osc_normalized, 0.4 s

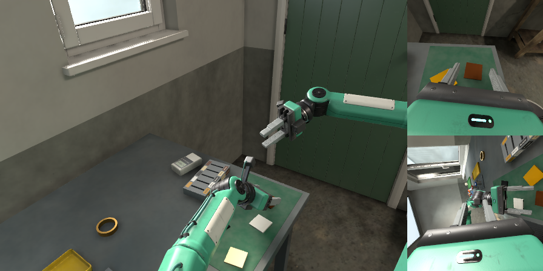R 472 -461 227, 49 82 -29, -8 -29 -95, 36. L 450 -431 44, -26 -78 -57, -95 32 0, 72. Camera 258 248 685, 44 -73 -52, -87 -49 -5

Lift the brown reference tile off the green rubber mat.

[0.000, 0.000, 0.000, 0.000, 0.000, 0.000, 0.34, 0.000, 0.002, -0.137, 0.000, 0.000, 0.000, -0.31]
